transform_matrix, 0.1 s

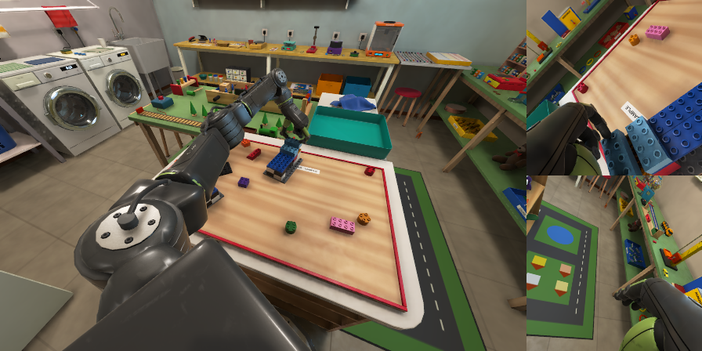R 357 -466 254, 0 0 -100, 100 0 0, 96, tips 15 -12 123, 21 106 124, 4 106 125, -13 107 122, -28 104 102. L 579 381 91, 0 0 -100, -19 98 0, 30, tips 16 -16 108, 16 -78 109, 6 -45 63, -10 -43 56, -22 -42 50. Base. Head 44 45. Camera 80 56 486, 50 49 -71, 70 -71 0
right matrix: 0.000 1.000 -0.002 0.357 1.000 0.000 0.001 -0.466 0.001 -0.002 -1.000 0.254; gripper: 0.096; thumb: 0.015 -0.012 0.123; index: 0.021 0.106 0.124; middle: 0.004 0.106 0.125; ring: -0.013 0.107 0.122; little: -0.028 0.104 0.102
left matrix: -0.982 -0.187 0.000 0.579 -0.187 0.982 0.003 0.381 -0.001 0.003 -1.000 0.091; gripper: 0.030; thumb: 0.016 -0.016 0.108; index: 0.016 -0.078 0.109; middle: 0.006 -0.045 0.063; ring: -0.010 -0.043 0.056; little: -0.022 -0.042 0.050
base: 0.000 0.000 0.000
head: 0.776 0.787

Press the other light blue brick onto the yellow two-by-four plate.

right matrix: 0.000 1.000 -0.001 0.357 1.000 0.000 0.001 -0.466 0.001 -0.001 -1.000 0.254
left matrix: -0.982 -0.188 0.000 0.578 -0.188 0.982 0.003 0.380 0.000 0.003 -1.000 0.091; gripper: 0.015; thumb: 0.016 -0.022 0.107; index: 0.017 -0.072 0.107; ring: -0.010 -0.043 0.055; little: -0.021 -0.042 0.050
